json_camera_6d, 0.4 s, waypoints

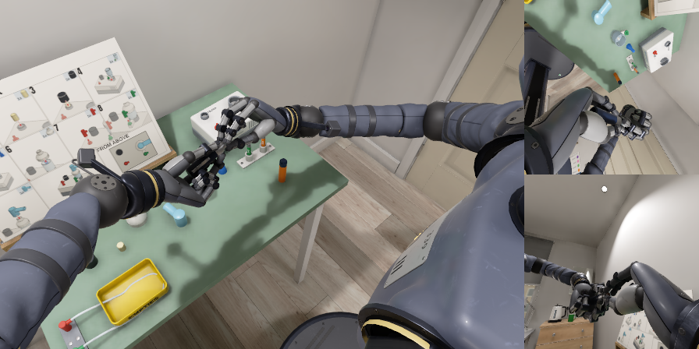R -61 -62 648, -67 65 -36, -40 -72 -57, 3, tips 15 37 124, 24 54 125, 6 57 125, -10 40 65, -21 39 59. L -85 -39 635, 69 -64 34, -9 -54 -83, 12, tips 15 -32 124, 24 -60 125, 6 -58 125, -10 -43 56, -22 -42 51. Base. Camera 786, 1 -60 -80
{"right": {"position": [-0.061, -0.062, 0.648], "rotation": [0.633, 0.238, -0.737, -0.395, -0.719, -0.571], "gripper": 0.003, "thumb": [0.015, 0.037, 0.124], "index": [0.024, 0.054, 0.125], "middle": [0.006, 0.057, 0.125], "ring": [-0.010, 0.040, 0.065], "little": [-0.021, 0.039, 0.059]}, "left": {"position": [-0.085, -0.039, 0.635], "rotation": [-0.715, -0.545, 0.437, -0.095, -0.544, -0.834], "gripper": 0.012, "thumb": [0.015, -0.032, 0.124], "index": [0.024, -0.060, 0.125], "middle": [0.006, -0.058, 0.125], "ring": [-0.010, -0.043, 0.056], "little": [-0.022, -0.042, 0.051]}, "base": [0.000, 0.000, 0.000]}

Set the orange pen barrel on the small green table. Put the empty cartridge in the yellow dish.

{"right": {"position": [-0.059, -0.063, 0.649], "rotation": [0.631, 0.237, -0.738, -0.398, -0.719, -0.570], "gripper": 0.000, "thumb": [0.016, 0.045, 0.122], "index": [0.023, 0.051, 0.124], "middle": [0.006, 0.051, 0.123], "ring": [-0.010, 0.040, 0.061], "little": [-0.020, 0.040, 0.054]}, "left": {"position": [-0.086, -0.040, 0.634], "rotation": [-0.716, -0.548, 0.433, -0.092, -0.540, -0.837], "gripper": 0.000, "thumb": [0.015, -0.047, 0.120], "index": [0.022, -0.052, 0.122], "middle": [0.006, -0.049, 0.121], "ring": [-0.011, -0.044, 0.055], "little": [-0.021, -0.041, 0.052]}, "base": [0.000, 0.000, 0.001]}
